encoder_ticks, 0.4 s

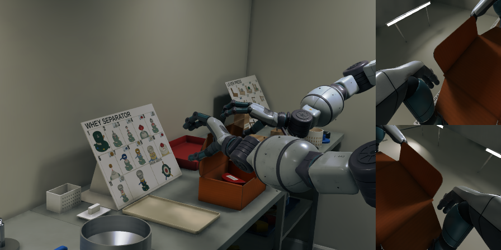R joints 75 46 -98 112 -47 -59 93, 738 -71 213, 88 3 -48, 42 43 80, 86, tips 18 4 153, 30 111 154, 6 111 155. L joints 41 57 -50 104 -80 -18 117, 767 245 215, 86 -17 -48, -35 50 -79, 86, tips 17 -4 152, 30 -111 154, 6 -111 154. Torso joints 543. Base. Camera 165 1702 645, 38 -89 -23, -91 -40 5
2901,2572,934,3317,1511,1377,3109,86,18,4,153,30,111,154,6,111,155,2520,2696,1475,3226,1138,1845,3374,86,17,-4,152,30,-111,154,6,-111,154,543,0,0,2048

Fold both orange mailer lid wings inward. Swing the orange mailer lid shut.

2892,2545,934,3348,1573,1323,3055,85,24,6,153,30,112,154,6,111,155,2533,2713,1424,3285,1349,1788,3179,84,25,-6,153,30,-111,154,6,-111,154,543,0,0,2048
